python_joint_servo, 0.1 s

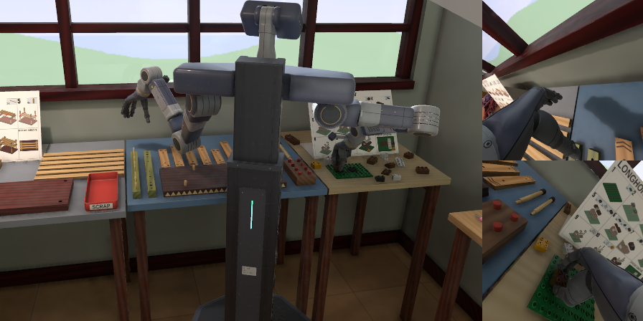R joints 85 85 -118 113 59 -30 22, 414 -289 29, 1 1 -100, 94 35 1, 25, tips 16 27 124, 24 67 125, 7 67 125, -10 43 56, -22 42 51. L joints 34 48 16 90 -19 -98 3, 433 580 166, 0 0 -100, -50 -87 0, 96, tips 15 12 123, 21 -106 124, 4 -106 125, -13 -107 122, -28 -104 102. Torso joints 525. Base. Camera -1414 -142 804, 91 13 -39, 16 -99 3
right.servo_j([1.491, 1.487, -2.064, 1.974, 1.034, -0.521, 0.382])
right.gripper.move(0.025)
right.move_thumb(0.016, 0.027, 0.124)
right.move_index(0.024, 0.067, 0.125)
right.move_middle(0.007, 0.067, 0.125)
right.move_ring(-0.010, 0.043, 0.056)
right.move_little(-0.022, 0.042, 0.051)
left.servo_j([0.587, 0.831, 0.276, 1.563, -0.325, -1.711, 0.049])
left.gripper.move(0.096)
left.move_thumb(0.015, 0.012, 0.123)
left.move_index(0.021, -0.106, 0.124)
left.move_middle(0.004, -0.106, 0.125)
left.move_ring(-0.013, -0.107, 0.122)
left.move_little(-0.028, -0.104, 0.102)
torso.move(0.525)
base.move(0.000, 0.000, 0.000)

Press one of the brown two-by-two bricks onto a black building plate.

right.servo_j([1.493, 1.487, -2.065, 1.977, 1.032, -0.524, 0.381])
right.gripper.move(0.011)
right.move_thumb(0.017, 0.037, 0.122)
right.move_index(0.023, 0.062, 0.124)
right.move_middle(0.007, 0.062, 0.124)
right.move_little(-0.021, 0.042, 0.051)
left.servo_j([0.588, 0.832, 0.276, 1.565, -0.325, -1.714, 0.048])
